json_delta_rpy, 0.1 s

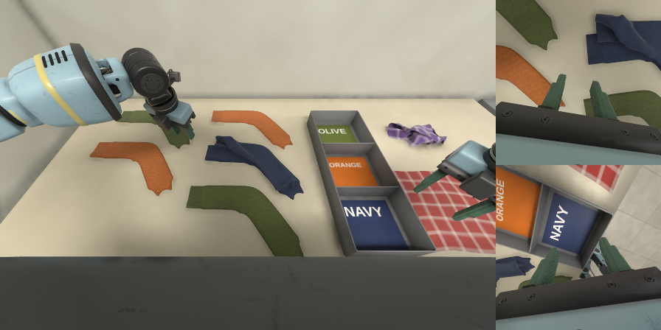R 328 -399 1000, -1 0 -100, -82 -58 0, 65. L 572 196 958, 21 -4 -98, -38 -92 -4, 40. Base. Head 0 54. Camera 166 0 1347, 59 0 -81, 0 -100 0

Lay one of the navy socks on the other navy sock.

{"left": {"position": {"x": 11.7, "y": -10.3, "z": -9.3}, "rotation": {"roll": -0.6, "pitch": -1.1, "yaw": 3.0}, "grip": 0.34}}
